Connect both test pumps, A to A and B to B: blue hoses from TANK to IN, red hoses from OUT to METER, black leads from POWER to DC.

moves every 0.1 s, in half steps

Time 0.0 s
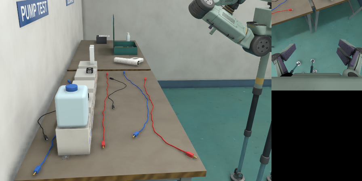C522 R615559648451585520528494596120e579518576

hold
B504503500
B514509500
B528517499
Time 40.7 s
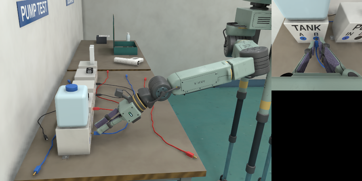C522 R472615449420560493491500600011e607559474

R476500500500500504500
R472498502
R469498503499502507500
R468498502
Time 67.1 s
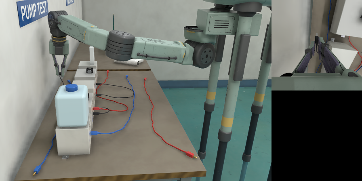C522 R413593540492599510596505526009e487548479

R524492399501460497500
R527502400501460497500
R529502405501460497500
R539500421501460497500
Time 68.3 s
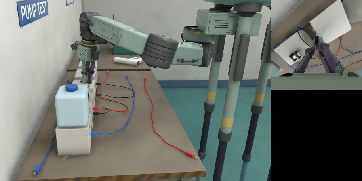C522 R451592512487599503544503590009e520544445

R587512513503462497500
R568532513503460497500
R553550515502460499500
R545550530502460499500
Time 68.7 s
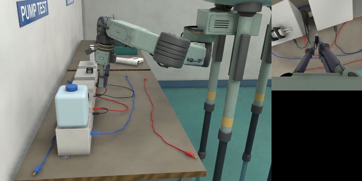C522 R466598514487599501517501598009e527543441

R546542547502462499500
R541546556502466499500
R535556552502472499500
R518556534502482499500
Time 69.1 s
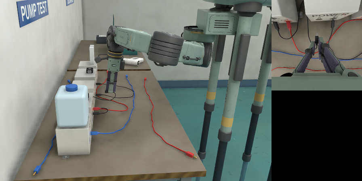C522 R475608524488599499493500600009e522543444

R502546514
R495526502
R497508499
hold
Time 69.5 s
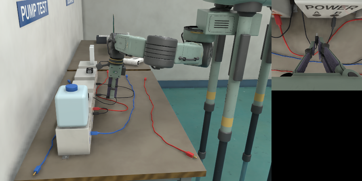C522 R475615526488599499490500599009e519545445

hold
R490500498
R481502498
R474504496
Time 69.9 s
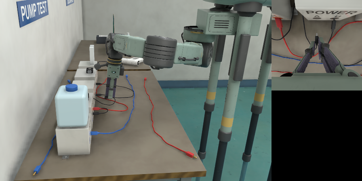C522 R472615526488599499490500599009e519545445

R472504497e489512505
R472504495
R472504495
R472504497499500503500
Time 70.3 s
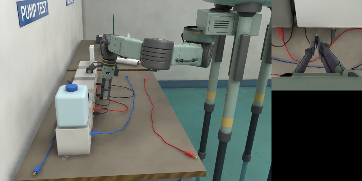C522 R467616525488599499490500599009e517547446

R475502498
R479502497
R481500498
R488500499
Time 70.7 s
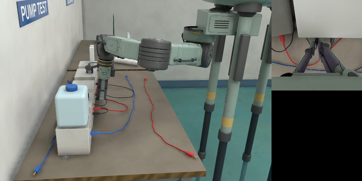C522 R463616525488599499490500600009e515548447

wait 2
R493498499500498504500
R492498497
hold
R492498497
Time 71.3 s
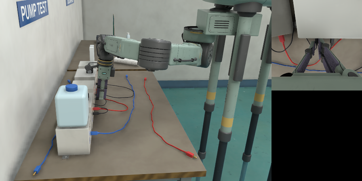C522 R463616525487599499490500599009e515548447

hold
hold
R500500500500500500500
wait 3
R500500500500500500511
hold
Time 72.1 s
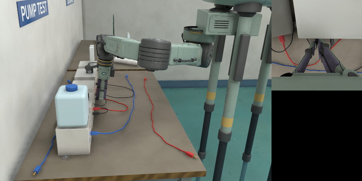C522 R463616525487599499490500599010e515548447

hold
hold
R502496499
R511482499499500503500
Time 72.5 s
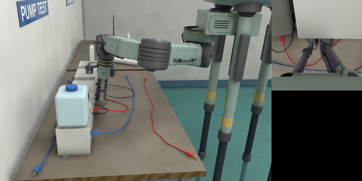C522 R463616525488599499490500599020e515548447

R520460504499504503500
R530434513501510502500
R524414524500516500500
R502404534500524500500
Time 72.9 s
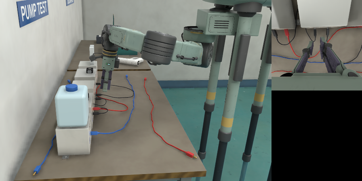C522 R467604527486599500496500600020e518541447

R475408547502532499500
R453428561502538499500
R437450573502540499500
R429476581502538499500
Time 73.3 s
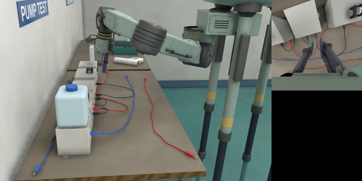C522 R459588539486599504521499598020e508536456

R425490585503536501500
R422498589503536501500
R424500588503536501500
R424502590503536501500
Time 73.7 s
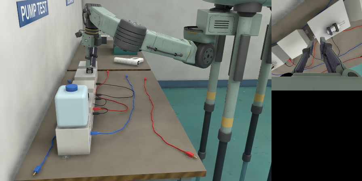C522 R444586557489599509545497589020e493538473

R424502588503536503500
R425502585503534503500
R424502588503534501500
R424502588501534502500
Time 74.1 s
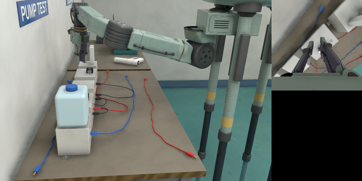C522 R430586573492599513564496577020e483542493

R424504588501536502500
R421508587503536501500
R428524579503532501500
R440550567502526504500
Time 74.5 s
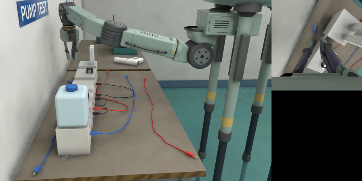C522 R413588592497599516583494556020e478545520

R458576548502520504500
R476598524
R490600507
R497578497
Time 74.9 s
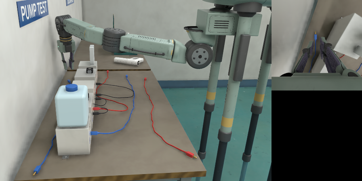C522 R408606599498599516587494548020e477554529

R499548498
hold
hold
R499500498
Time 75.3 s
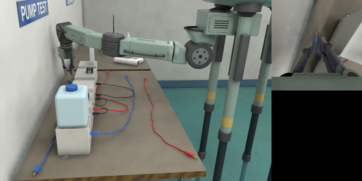C522 R408612599497599517587494549020e476557528

hold
hold
hold
R500512500
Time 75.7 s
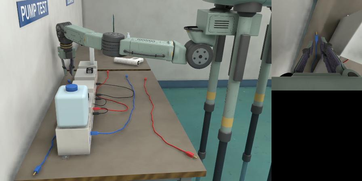C522 R408612599497599517587495549020e476557528

R499524498
R498540496500498500500
R498546496
R499542498500498500500
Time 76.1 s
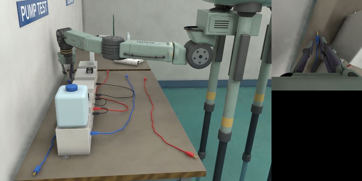C522 R407620598497599517587495549020e476561527

R497532499
R499516498
hold
R500500500
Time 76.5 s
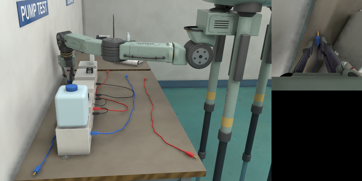C522 R407623598497599517587495550020e476563527

R500500500500500500480
hold
R500500500
hold
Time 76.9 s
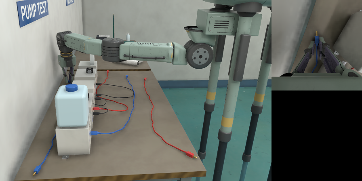C522 R407623598497599517587495550012e476563527

hold
hold
hold
hold
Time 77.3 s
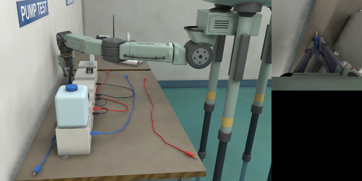C522 R407623598497599517587495550011e476563527

hold
hold
R501482497498500501500
R502460490
R503428479499500503500
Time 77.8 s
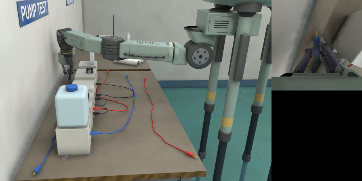C522 R407618597496599516587496550011e476561526

R507410466499502503500
R509398452499502503500
R510404440498502501500
R508410430498502501500
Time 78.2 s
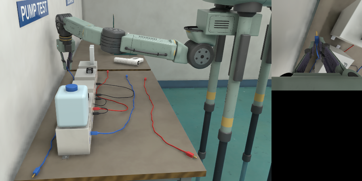C522 R409598586494599515587498549011e477551516

R509414423498504501500
R508424413
R510440405498502501500
R511458394e522486418
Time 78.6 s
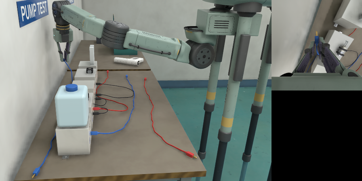C522 R411583568492599514588500547011e480543501

R514474390
R512488387
R511498385
R513504384499498498500
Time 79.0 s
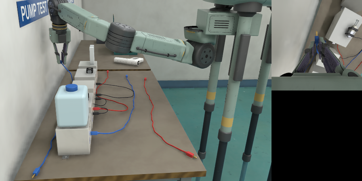C522 R414581544492599514588500547011e486542484

R512508382499496498500
R513510384500494500500
R512512387500490500500
R514516386500486500500
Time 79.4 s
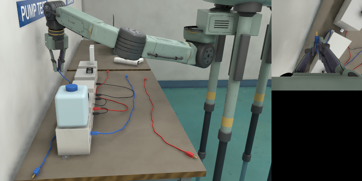C522 R416583523491599514586500551011e495544467

R515518388499486498500
R513522384499484498500
R514522386499484498500
R513522384498482501500
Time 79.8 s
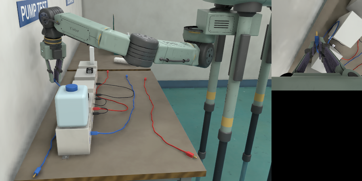C522 R419587497491599513579499562011e505547456

R515520388498484501500
R517520387500482500500
R524522388500480500500
R541518402500474500500
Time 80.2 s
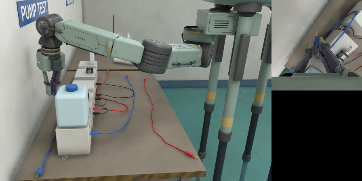C522 R423592474488599512570500572011e515550447

R561516417497468499500
R578510449499464498500e580512455
R590506476499460498500e588508457
R597502495500460500500
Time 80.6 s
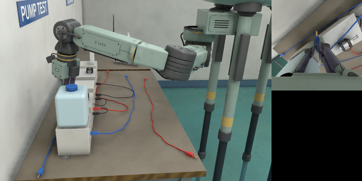C522 R437594464486599508551500586011e532552437

R602500506500460500500
R602498511501460497500
R600500512501460497500
R601504513501460497500
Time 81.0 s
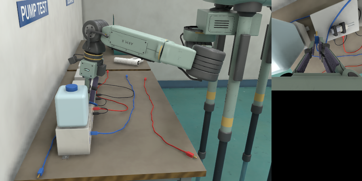C522 R461594466483599503521501598011e551550432

R601510518502460499500
R595526529502462499500
R587548542502464499500
R561572547502474499500
